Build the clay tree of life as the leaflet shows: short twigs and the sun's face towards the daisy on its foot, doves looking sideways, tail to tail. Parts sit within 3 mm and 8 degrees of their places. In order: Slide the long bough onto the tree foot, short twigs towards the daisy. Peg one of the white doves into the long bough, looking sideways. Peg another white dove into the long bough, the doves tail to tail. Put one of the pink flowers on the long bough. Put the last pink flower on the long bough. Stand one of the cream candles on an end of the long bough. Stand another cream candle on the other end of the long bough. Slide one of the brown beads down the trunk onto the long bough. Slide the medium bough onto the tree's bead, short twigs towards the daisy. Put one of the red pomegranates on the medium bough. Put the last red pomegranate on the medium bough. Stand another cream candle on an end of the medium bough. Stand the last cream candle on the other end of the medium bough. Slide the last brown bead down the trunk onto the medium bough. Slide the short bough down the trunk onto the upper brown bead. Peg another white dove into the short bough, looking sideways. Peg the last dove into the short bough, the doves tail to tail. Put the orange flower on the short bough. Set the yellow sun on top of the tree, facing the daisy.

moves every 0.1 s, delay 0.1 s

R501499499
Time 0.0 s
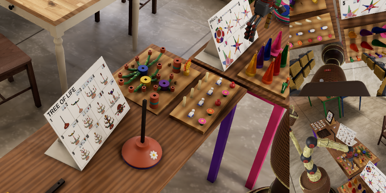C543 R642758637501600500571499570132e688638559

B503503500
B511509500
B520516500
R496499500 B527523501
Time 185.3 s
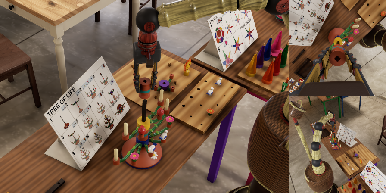C543 R509744530500600501599500514042e613653535

R502500500
hold
hold
hold
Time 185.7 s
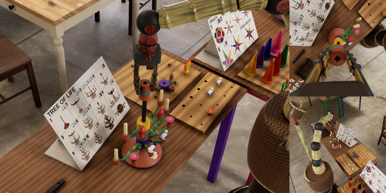C543 R509745530499600501599500514042e613654535

R502498500
hold
R503498500
hold
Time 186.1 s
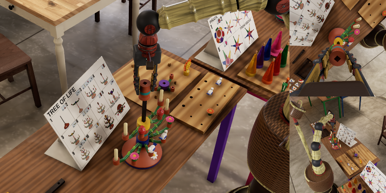C543 R509745530500600501599500514042e613654535

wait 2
R502498500
R502500500
R503501500
R503502500
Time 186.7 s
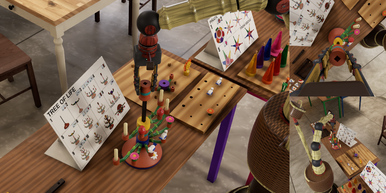C543 R510746530500600501599500514042e613654535

R503502500
R503503500
R502503500
R502503500
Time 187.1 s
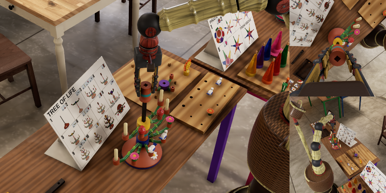C543 R510748530499600501599500514042e613654535

R502503500
R502503500
R502503500
R502503501
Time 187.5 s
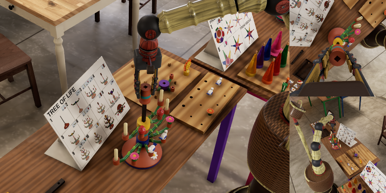C543 R510750530499600500599501514042e613654535

hold
hold
hold
R502504501
R502512501
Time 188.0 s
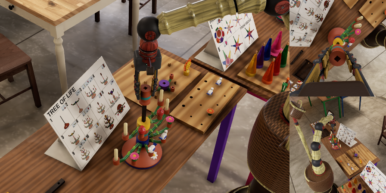C543 R510752530499600500599501514042e612655535

R502522501
R502529501
R502533501
R502532501
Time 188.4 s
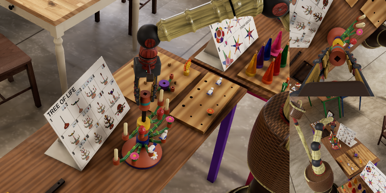C543 R510761530499600500599501514042e610657535

R503529501
R503525502
R503517502
R503510502
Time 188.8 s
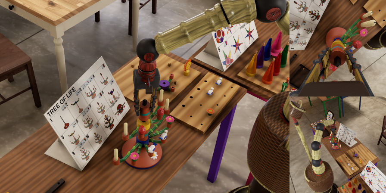C543 R510774530500600500599500514042e606661535

R503506502
R502505502
hold
hold
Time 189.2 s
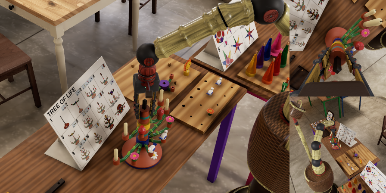C543 R510778530499600500599500514042e605662535

hold
R502498500
hold
hold
hold
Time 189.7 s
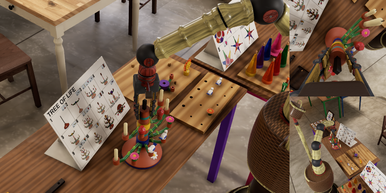C543 R510779530499600500599501514042e605662535

R502498500
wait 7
R502498500500500500513
hold
hold
hold
hold
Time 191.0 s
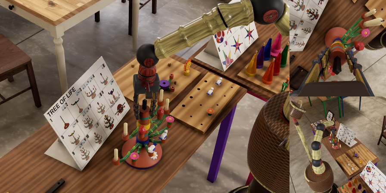C543 R510779530499600500599500514048e605662535

hold
R501497500
R502492501
R502484501
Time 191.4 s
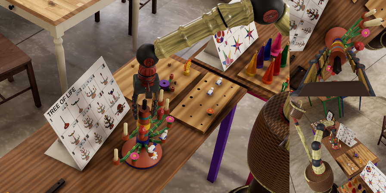C543 R510778530500600500599500514055e605662535

R502470501
R502459501
R502460504500501500500
R501471510500501500511
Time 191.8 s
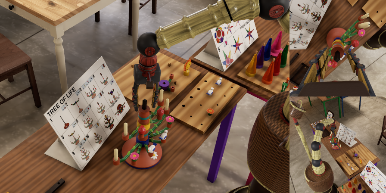C543 R510765530499600500599501514055e609658535

R498491522500502500500
R495507534500503500500
R494517543500503499500
R495519547500503500500
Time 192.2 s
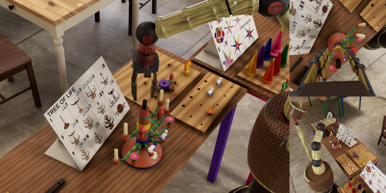C543 R508763542499600500599501510055e609658539

R499520548500504500500
R503521548501504500500
R507521548501504500500
R511522547501504501500
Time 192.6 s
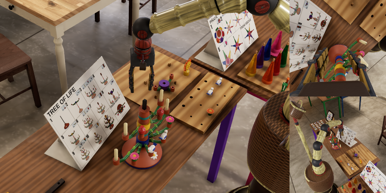C543 R507773563500600500600500505063e604663548

R516522546501504501500
R520521545501504500500
R523521543501504500500
R524522542501504500500
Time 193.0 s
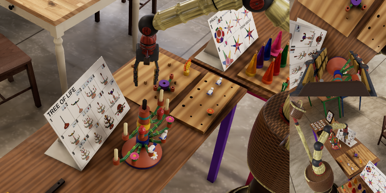C543 R514783583500600500600500499066e604665557

R524522543501504500500
R524522543501503500500
R524522543500504500500
R524521542500504500500
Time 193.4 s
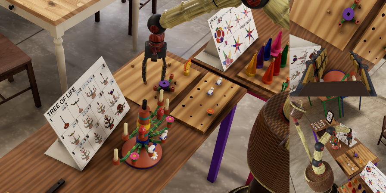C543 R523794602500600500600500493066e605668566

R524521543501504500500
R524521543501504500500
R524521542501504500500
R523522541501504500500
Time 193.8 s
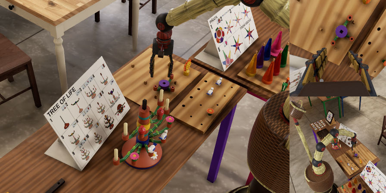C543 R533804621501600500599499487066e606672577

R518525531
R512528520501502500500
R506525509
R502518502
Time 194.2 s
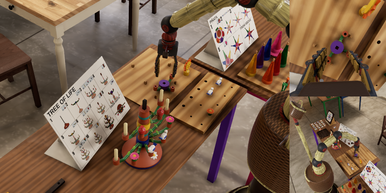C543 R540816634501600500599499483066e606679586

R501508499
hold
hold
hold
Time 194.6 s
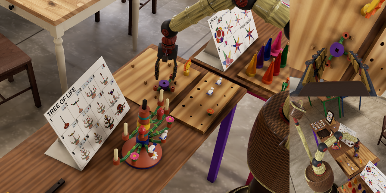C543 R540820634501600500599499483066e605682587

R500505500
R499512501500499501500
R500519501
R501520500
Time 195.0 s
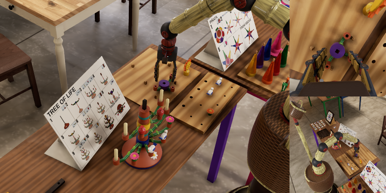C543 R539824634500600500599500484066e604684588

R502516499
R502511499
R501504500
hold
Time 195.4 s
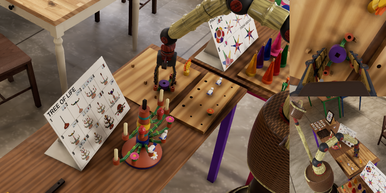C543 R539831634500600500599500484066e601689590

hold
R502498500499500500478
hold
hold
